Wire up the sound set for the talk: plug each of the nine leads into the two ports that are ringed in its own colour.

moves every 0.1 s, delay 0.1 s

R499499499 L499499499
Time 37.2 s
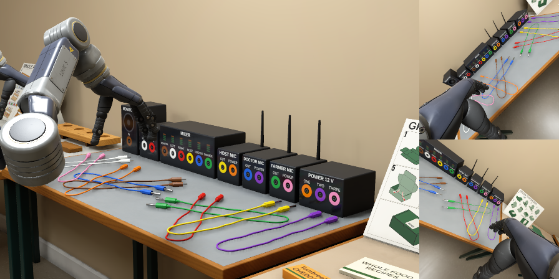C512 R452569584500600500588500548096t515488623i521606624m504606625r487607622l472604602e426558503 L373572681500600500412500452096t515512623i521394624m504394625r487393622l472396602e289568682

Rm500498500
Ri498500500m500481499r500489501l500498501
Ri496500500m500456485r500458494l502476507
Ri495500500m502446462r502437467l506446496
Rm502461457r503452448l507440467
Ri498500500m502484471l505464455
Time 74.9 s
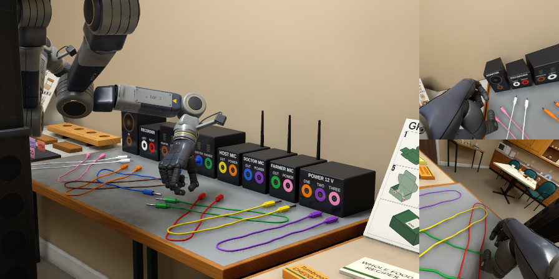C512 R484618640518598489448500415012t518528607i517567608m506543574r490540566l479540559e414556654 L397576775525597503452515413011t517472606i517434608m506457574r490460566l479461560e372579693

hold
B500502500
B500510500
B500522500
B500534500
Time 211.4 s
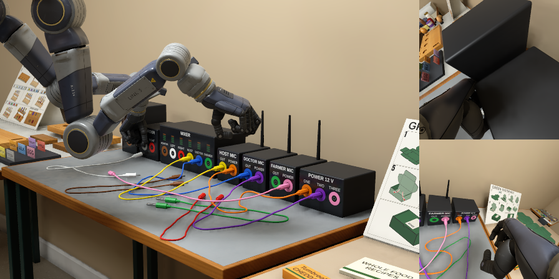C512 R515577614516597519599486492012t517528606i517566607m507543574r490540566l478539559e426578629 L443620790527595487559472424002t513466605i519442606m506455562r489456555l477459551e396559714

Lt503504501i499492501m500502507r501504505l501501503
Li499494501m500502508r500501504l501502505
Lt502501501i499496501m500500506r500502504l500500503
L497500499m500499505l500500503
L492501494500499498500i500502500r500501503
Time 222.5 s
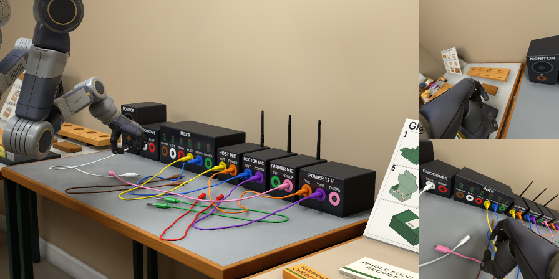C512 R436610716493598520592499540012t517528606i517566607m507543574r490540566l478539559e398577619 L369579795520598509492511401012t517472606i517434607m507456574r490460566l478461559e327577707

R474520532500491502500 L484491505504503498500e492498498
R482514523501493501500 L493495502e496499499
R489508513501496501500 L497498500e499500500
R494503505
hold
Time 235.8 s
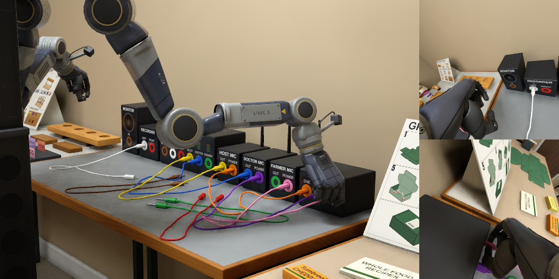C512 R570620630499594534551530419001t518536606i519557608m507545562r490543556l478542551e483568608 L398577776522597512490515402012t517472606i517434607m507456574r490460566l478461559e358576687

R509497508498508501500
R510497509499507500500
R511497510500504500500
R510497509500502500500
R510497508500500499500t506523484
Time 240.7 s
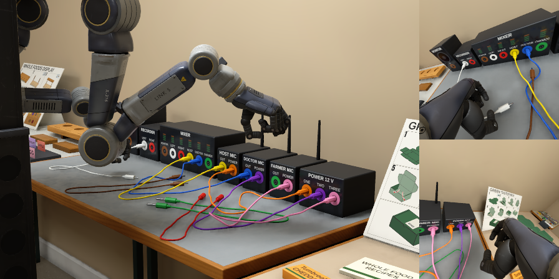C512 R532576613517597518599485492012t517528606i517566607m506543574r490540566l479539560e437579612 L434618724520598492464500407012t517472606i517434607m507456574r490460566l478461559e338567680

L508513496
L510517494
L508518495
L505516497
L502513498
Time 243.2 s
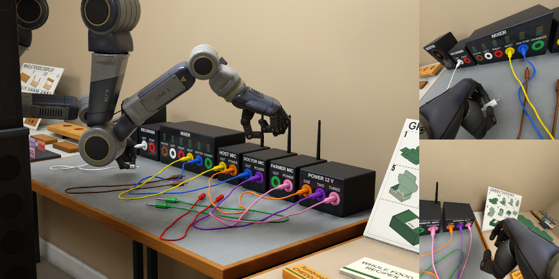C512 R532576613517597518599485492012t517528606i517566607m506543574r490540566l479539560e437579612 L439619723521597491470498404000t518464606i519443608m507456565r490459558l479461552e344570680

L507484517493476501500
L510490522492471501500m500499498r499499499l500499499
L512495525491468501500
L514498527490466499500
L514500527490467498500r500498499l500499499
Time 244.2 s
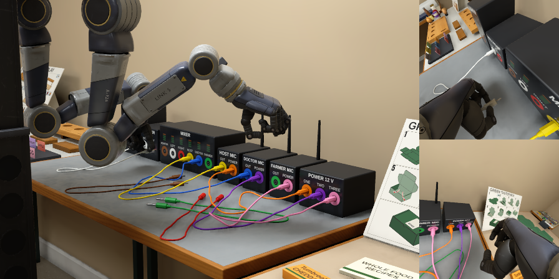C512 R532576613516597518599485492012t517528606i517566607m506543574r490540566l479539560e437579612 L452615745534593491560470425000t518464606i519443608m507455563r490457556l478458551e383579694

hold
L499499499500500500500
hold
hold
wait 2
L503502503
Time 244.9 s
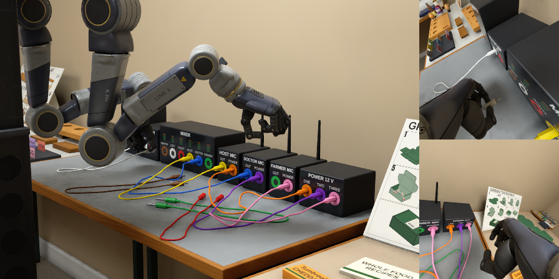C512 R532576613516597518599485492012t517528606i517566607m506543574r490540566l479539560e437579612 L452615746535593491561470426000t518464606i519443608m507455563r490457556l478458551e384579694

L507504507500501500500
L513507511500502500500
L517510514500503499500
L517509515
L515507513501501500500
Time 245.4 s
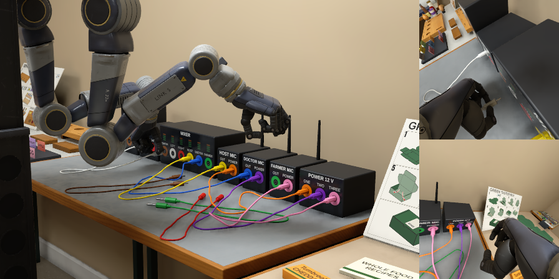C512 R532576613516597518599485492012t517528606i517566607m506543574r490540566l479539560e437579612 L460619752535593489558470424000t518464606i519443608m507455563r490457556l478458551e390578698

L510503509501501500500
L505500505
L503499503
L504499504
L505499504500497500500
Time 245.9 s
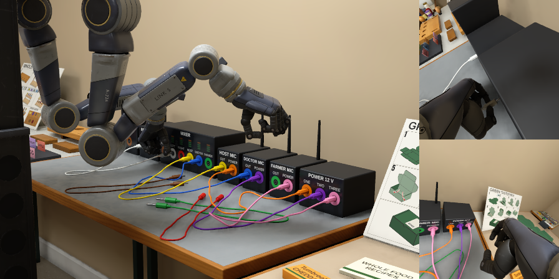C512 R532576613517597518599485492012t517528606i517566607m506543574r490540566l479539560e437579612 L464620755535593490557470424000t518464606i519443608m507455563r490457556l478458551e394577700

L505499503499495501500
L506498503499494501500
L507498504499492501500t502478485i505524481
L508498505498492501500
L509498505498492502500
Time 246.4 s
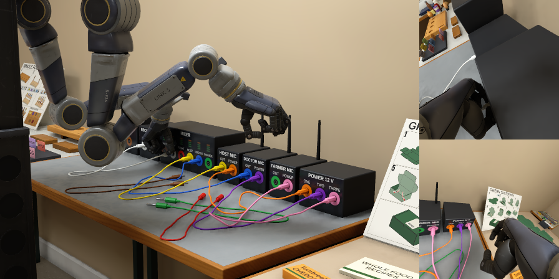C512 R532576613517597518599485492012t517528606i517566607m506543574r490540566l479539560e437579612 L466620757533594491567470432000t516464606i519442608m507455563r490457556l478458551e400575703

L510497505499492501500
L511497506500493501500
L512497507t506478485i505524482
L512497507
hold
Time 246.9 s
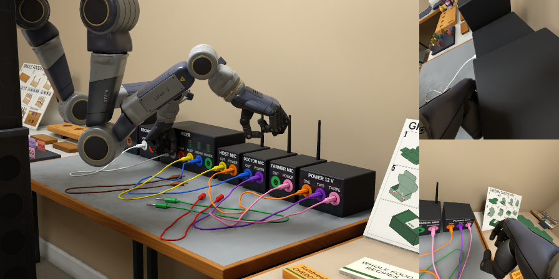C512 R531576613517597518598485492012t517528606i517566607m506543574r490540566l479539560e437579612 L467620758531595493575471440000t513463605i518442608m507455563r490457556l478458551e406572706

hold
hold
hold
L504498502500500499500
L500499500t506483490i504519487
R501500500 L500500499t502494497i501507497
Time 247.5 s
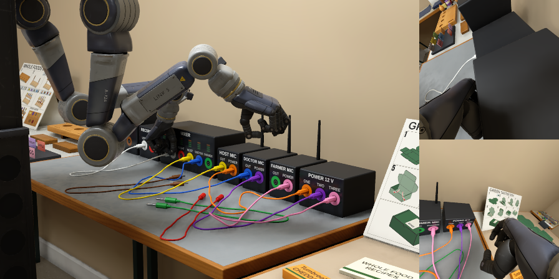C512 R532576613517597518598485492012t517528606i517566607m506543574r490540566l479539560e437579612 L467620758532595493575471440000t513463605i519442608m507455563r490457556l478458551e405573705

Lt499500500i500499500
Lt500502500i500498500
Lt500504501i500498500
Lt500505500i500497499
Lt502505500i499496499m500501505r500502504l500501504
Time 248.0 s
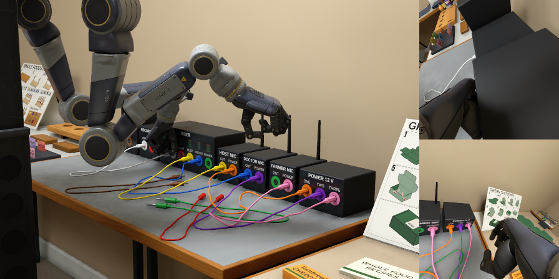C512 R532576613516597518599485492012t517528606i517566607m506543574r490540566l479539560e437579612 L468621758532595493575471440006t512467606i518438609m507455563r490457556l478458551e405573705

Lt503503500i499496499m500501506r500501503l500501503
L498498499t503503501i499497500m500500506r500502506l501502505
L497496499t503502501m499500506r500500504l500500503
L497494499m499500505r500500504l500500503
L495489496m500500504r500500502
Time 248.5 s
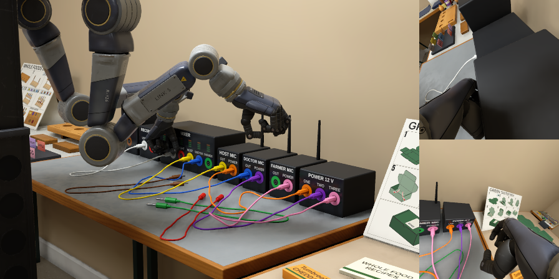C512 R532576613516597518599485492012t517528606i517566607m506543574r490540566l479539560e437579612 L467619758531595493575471440011t517472606i517434608m506456572r490459563l478460556e404573705

L492483493m500500502r500500502l501500502
L487480488500501501500r500500502
L484479481501502501500
L483483471502504501500r500501501l500501501
L486489462503508502500
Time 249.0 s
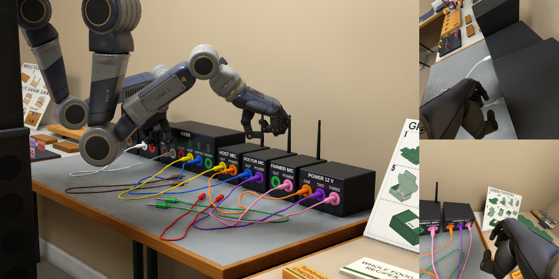C512 R532576613516597518599485492012t517528606i517566607m506543574r490540566l479539560e437579612 L461609749530595494573473437012t517472606i517434608m506456574r490459566l478460559e398576701

L492495454504512503500
L497499448506514504500
L503501446507516504500
L509502446508518503500
L514506449508519502500
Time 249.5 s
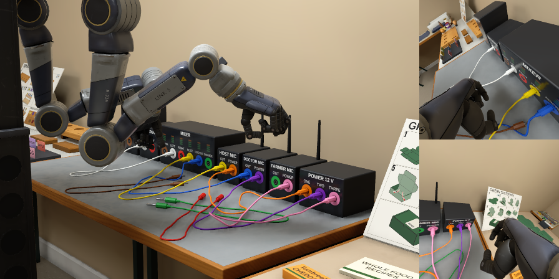C512 R532576613516597518599485492012t517528606i517566607m506543574r490540566l479539560e437579612 L460609722523597498554486417012t517472606i517434608m506456574r490460566l478461559e389578694

L517511453508519502500
L519514460508517502500
L519516468507514501500
L514513479504510500500
L509508488502506499500
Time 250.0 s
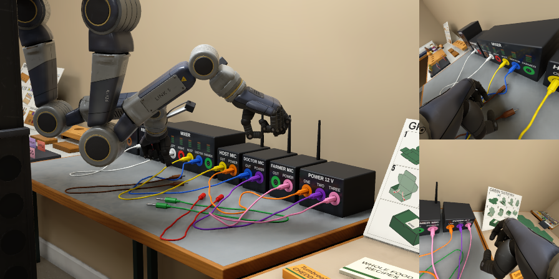C512 R532576613516597518599485492012t517528606i517566607m506543574r490540566l479539560e437579612 L469616702521598505528499404012t517472606i517434608m506456574r490460566l478461559e392578693

L503504494501503499500
hold
hold
hold
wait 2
L501503501
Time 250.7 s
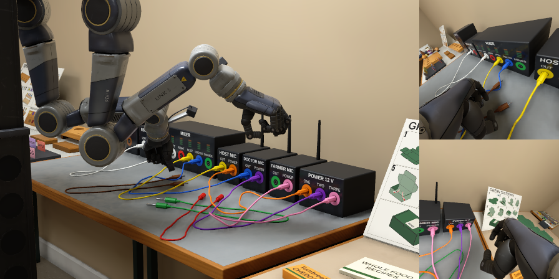C512 R532576613516597518599485492012t517528606i517566607m506543574r490540566l479539560e437579612 L470617701522597506526500403012t517472606i517434608m506456574r490460566l478461559e392578693

L504508502
L507513502
L509517503
L508517502
L505516501499500501500
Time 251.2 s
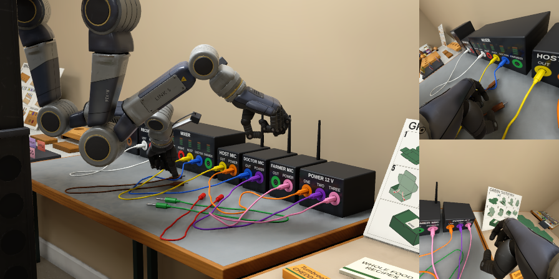C512 R532576613516597518599485492012t517528606i517566607m506543574r490540566l479539560e437579612 L474624702521598506526500403012t517472606i517434608m506456574r490460566l478461559e395577693

L502513500
L500509500
L498506500
L498504500t500496500i500505500
L499502500t501495500i501505500
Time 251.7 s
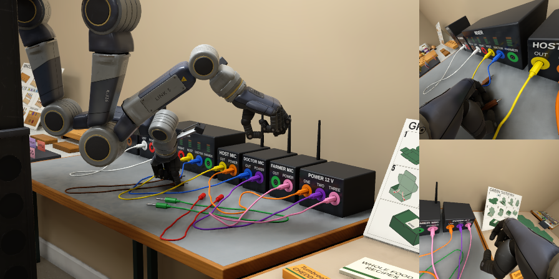C512 R532576613516597518599485492012t517528606i517566607m506543574r490540566l479539560e437579612 L475630702520598505526500403012t517472606i517434608m506456574r490460566l478461559e396577693

Lt500496500i501505500
Li501506500
Lt500499500
Lt500498500
Lt501497498i501505497l501500500
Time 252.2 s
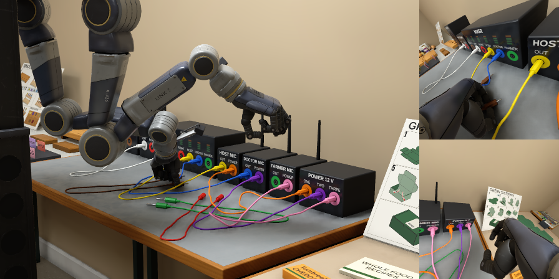C512 R532576613516597518599485492012t517528606i517566607m506543574r490540566l479539560e437579612 L475630702520598505526500403003t517467607i518441609m506456574r490460566l478461559e396577693

Lt502487492i503514491m500500497r500500498l501500498
Lt503479486i505521484r500500497
Lt503477485i505521484m500500497r500500497l501500497
Lt503476485i506523483m500500497r500500497
L499497500m500500497r500500497l501499498
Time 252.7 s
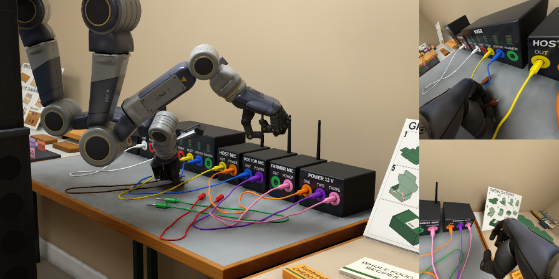C512 R532576613516597518599485492012t517528606i517566607m506543574r490540566l479539560e437579612 L475630702520598505526500403000t518465605i519443607m506456571r490460563l479461556e396577693

L499493500m500500497r500500497l500500498
L499486501m500500497r500500497l500500498
L498478501
L495467501m500500497r500499497l500499498
L492458501
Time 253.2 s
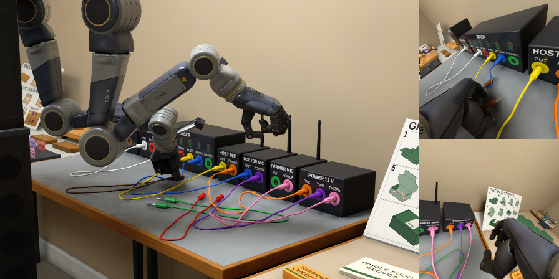C512 R532576613516597518599485492012t517528606i517566607m506543574r490540566l479539560e437579612 L475622702521598505526499403000t518464606i518443608m506456566r490460559l479460553e396577693

L487451501
L484449502501499500500m500499498r499499499l500499499
L486459502
L490471501e500501492
L492477501500500500500r500498499l500499499e498501481
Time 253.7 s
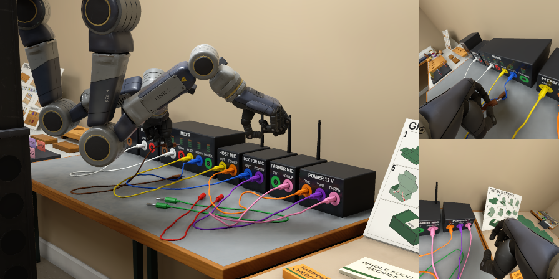C512 R532576613516597518599485492012t517528606i517566607m506543574r490540566l479539560e437579612 L469599703521598506526500404000t518464606i518443608m506455563r490458557l478459551e395577692

L492479501e497500475
L492480501e498499473
L491477501500499500500e500497471
L489471502e502494467
L487467502e504492465
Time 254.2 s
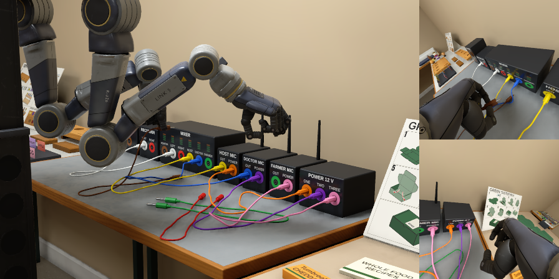C512 R532576613517597518599485492012t517528606i517566607m506543574r490540566l479539560e437579612 L465586704521598505527499404000t518464606i518443608m506455562r490457556l478458551e394576677

L485464502501499500500e507489464
L482455503e512484460
L479447503500499500500e519477457
L476446506500498500500e523474462
L474449510e524471466
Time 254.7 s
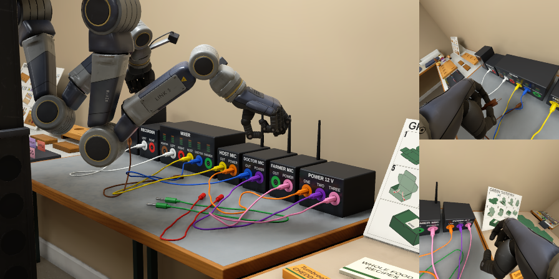C512 R532576613516597518599485492012t517528606i517566607m506543574r490540566l479539560e438579612 L456562705521598505528499404000t518464606i518443608m506455562r490457556l478458551e402566656

L469456518501498500500e521468468
L464465526501497500500e519465469
L459474534501496500500e521469480
L456481539501496500500e527473494
L455483542501496500500e536467499
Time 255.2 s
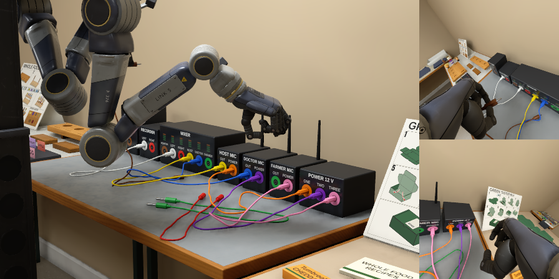C512 R532576613516597519599485492012t517528606i517566607m506543574r490540566l479539560e438579612 L437543718521598506533499405000t518464606i518443608m506455562r490457556l478458551e414549643

L455483543501496500500e546462509
L455483543501496500500e554460526
L455483543501496500500e558456542
L454483543502496500500e555451556
L454483543502495500500e546446568
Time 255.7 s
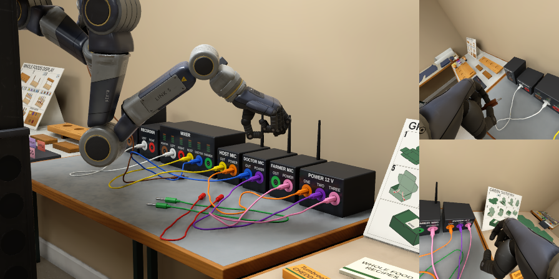C512 R532576613516597519599485492012t517528606i517566607m506543574r490540566l479539560e437579612 L414535741520598506539498408000t518464606i518443608m506455562r490457556l478458551e443524659

L457483539502493500500
L462484533502491500500
L471487522502488500500
L482491510502486500500
L493494501501487500500
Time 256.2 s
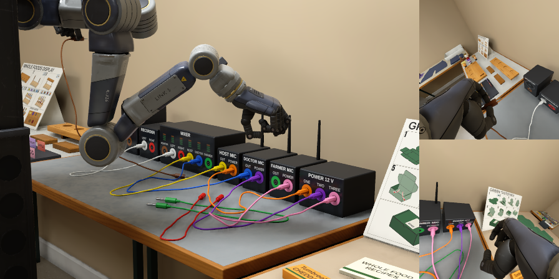C512 R532576613517597518599485492012t517528606i517566607m506543574r490540566l479539560e437579612 L395528757519598510553499415000t518464606i518443608m506455562r490457556l478458551e453508685

L499497496501490500500t502477485i506524481
L500499497501494501500
hold
hold
hold
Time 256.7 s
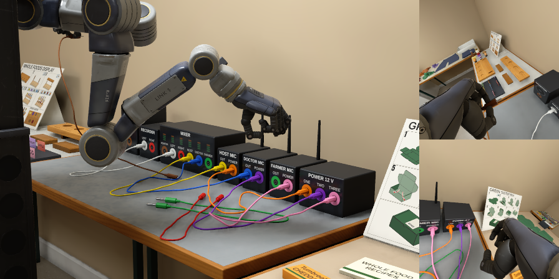C512 R532576613516597518599485492012t517528606i517566607m506543574r490540566l479539560e437579612 L394527757516598514563501423000t518464606i518443608m506455562r490457556l478458551e452513684

hold
L499499499
hold
hold
hold
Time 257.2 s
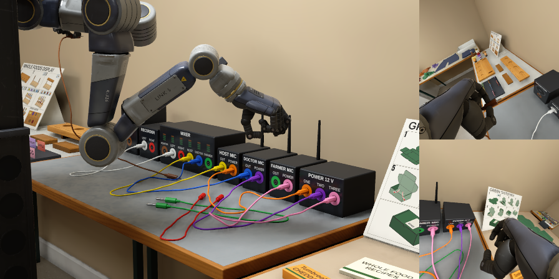C512 R532576613516597518599485492012t517528606i517566607m506543574r490540566l479539560e437579612 L395526756516598514563500423000t518464606i518443608m506455562r490457556l478458551e452513684

hold
hold
hold
hold
hold
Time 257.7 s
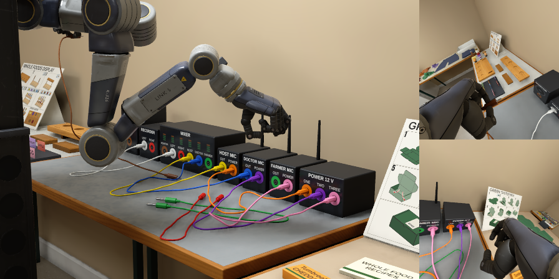C512 R532576613516597518599485492012t517528606i517566607m506543574r490540566l479539560e437579612 L395527757516598514563500423000t518464606i518443608m506455562r490457556l478458551e452513684

hold
hold
hold
hold
hold
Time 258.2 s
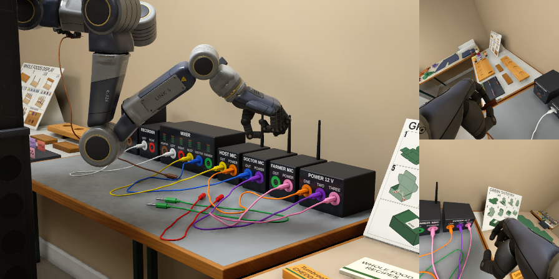C512 R532576613516597518599485492012t517528606i517566607m506543574r490540566l479539560e437579612 L395527757516598514563500423000t518464606i518443608m506455562r490457556l478458551e452513684

hold
hold
hold
B500503500
B500513500
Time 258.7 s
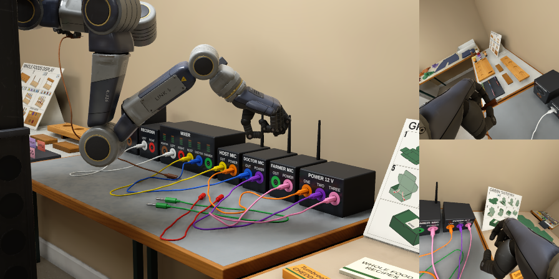C512 R532576613516597518599485492012t517528606i517566607m506543574r490540566l479539560e437579612 L395526757516598514563500423000t518464606i518443608m506455562r490457556l478458551e452513684

B501526500
L495502504499500499500 B501540499
B502550499
B502558499
B502561500
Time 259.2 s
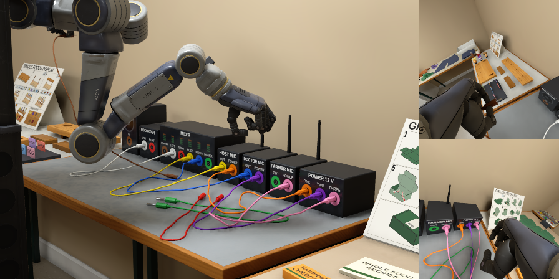C512 R520576628516597518599485492012t517528606i517566607m506543574r490540566l479539560e423579630 L383527772517598513563500423000t518464606i518443608m506455562r490457556l478458551e439512703

B501561500
B501557499
B502551499
B502542499
B501531500
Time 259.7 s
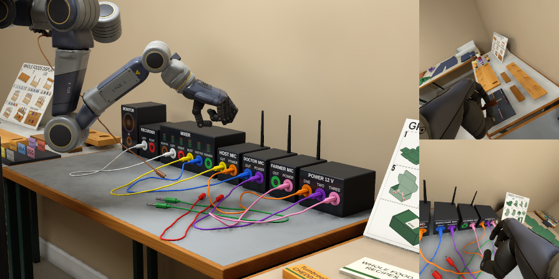C512 R501576652517597518598484492012t517528606i517566607m506543574r490540566l479539560e405579653 L364527797517598513563499422000t518464606i518443608m506455562r490457556l478458551e421512725

B500517500
hold
hold
hold
hold
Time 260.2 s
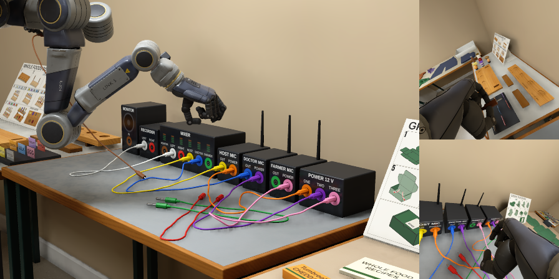C512 R498577656517597518598485491012t517528606i517566607m506543574r490540566l479539560e403579656 L361526801517598513563500422000t518464606i518443608m506455562r490457556l478458551e418512728

hold
hold
hold
hold
hold
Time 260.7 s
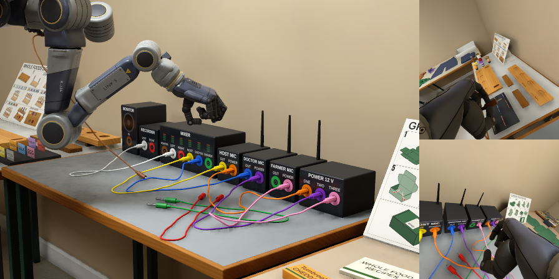C512 R497576657517597518598485492012t517528606i517566607m506543574r490540566l479539560e403579656 L360527802517598513563500422000t518464606i518443608m506455562r490457556l478458551e418512728

hold
hold
hold
hold
hold
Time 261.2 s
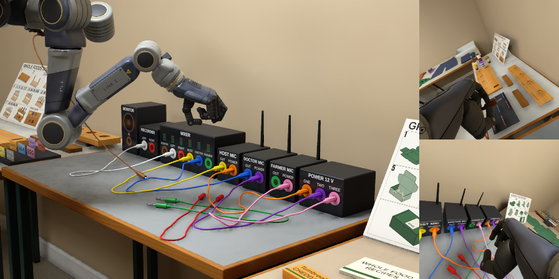C512 R497576657517597518598485492012t517528606i517566607m506543574r490540566l479539560e403579656 L361527801517598513563500422000t518464606i518443608m506455562r490457556l478458551e418512728

L501505499
L505511499499500499500t501478485i506524480
L511520499498500498500
L516529499498500498500
L520537498497500498500
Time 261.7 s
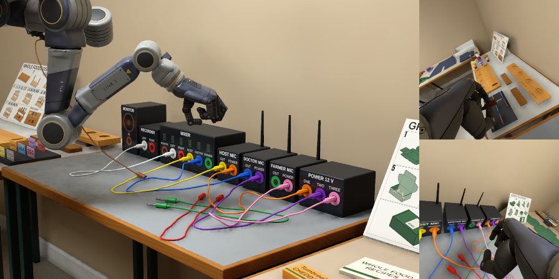C512 R497576657517597518598485492012t517528606i517566607m506543574r490540566l479539560e403579656 L365533801518598511563497422000t517464606i518443608m506455562r490457556l478458551e416521723

L523542497497500497500e483532469
L524544497497500497500e481528469
L524544498497500497500e480525473
L524544498496500497500e481522477
L524544498496500497500e482518480
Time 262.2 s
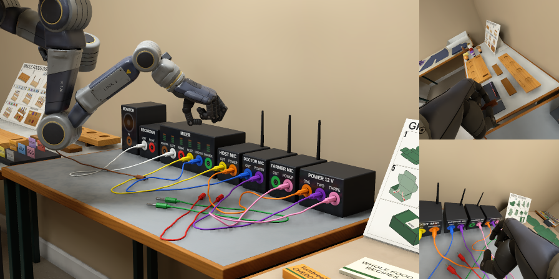C512 R497576657517597518598485492012t517528606i517566607m506543574r490540566l479539560e403579656 L378557799523597506563490423000t517464606i518443608m506455562r490457556l478458551e405536707

L524544498497500497500e483514482
L524544498497500497500e485511486
L524544498497500497500e488510490
L524544498497500497500e490509494
L524544498497500497500e492508497
